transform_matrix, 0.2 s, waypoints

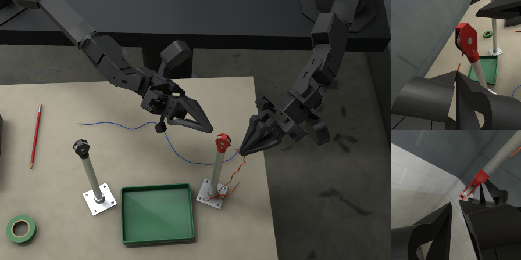R 591 82 314, 60 79 12, -41 44 -80, 12. L 617 160 263, 59 -65 -47, -75 -24 -61, 2. Camera 1031 22 1178, -45 4 -89, 1 100 4
right matrix: 0.689 -0.407 0.599 0.591 -0.431 0.435 0.791 0.082 -0.583 -0.803 0.125 0.314; gripper: 0.012
left matrix: -0.285 -0.755 0.591 0.617 -0.718 -0.240 -0.653 0.160 0.635 -0.611 -0.473 0.263; gripper: 0.002

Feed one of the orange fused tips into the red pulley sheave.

right matrix: 0.689 -0.408 0.599 0.591 -0.431 0.434 0.791 0.083 -0.583 -0.803 0.123 0.313
left matrix: -0.285 -0.755 0.590 0.617 -0.718 -0.239 -0.653 0.160 0.635 -0.610 -0.474 0.263; gripper: 0.001
